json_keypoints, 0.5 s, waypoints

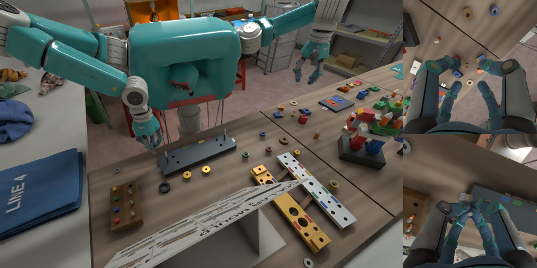R 313 -204 106, -1 -1 -100, 28 96 -1, 5, tips 0 -9 123, 9 0 123, 0 9 123, -9 0 123. L 307 379 257, -1 0 -100, 0 -100 0, 40, tips 0 26 123, 27 0 123, 0 -27 123, -27 0 123. Base. Camera 803 -151 576, -71 19 -68, 29 96 -3
{"right": {"points": [314.4, -203.8, 226.4, 309.8, -216.3, 106.5, 316.6, -192.5, 106.3], "thumb": [0.0, -8.7, 122.7], "index": [9.0, 0.0, 123.2], "middle": [0.0, 9.4, 122.5], "ring": [-9.0, 0.0, 123.1]}, "left": {"points": [308.3, 378.4, 377.3, 307.4, 348.8, 257.3, 307.4, 408.6, 257.4], "thumb": [0.0, 26.3, 122.9], "index": [26.8, 0.0, 123.3], "middle": [0.0, -26.8, 123.3], "ring": [-26.8, 0.0, 123.3]}, "base": [0.0, 0.0, 0.000]}

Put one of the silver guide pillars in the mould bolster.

{"right": {"points": [319.2, -143.0, 214.0, 315.4, -152.8, 94.0, 319.4, -133.2, 94.0], "thumb": [0.0, 2.1, 116.7], "index": [-8.1, 0.0, 112.9], "middle": [0.0, -6.0, 113.5], "ring": [8.2, 0.0, 112.9]}, "left": {"points": [308.3, 378.5, 377.2, 307.4, 348.9, 257.1, 307.4, 408.6, 257.2], "thumb": [0.0, 26.9, 123.6], "index": [27.0, 0.0, 123.6], "middle": [0.0, -27.0, 123.6], "ring": [-27.0, 0.0, 123.6]}}
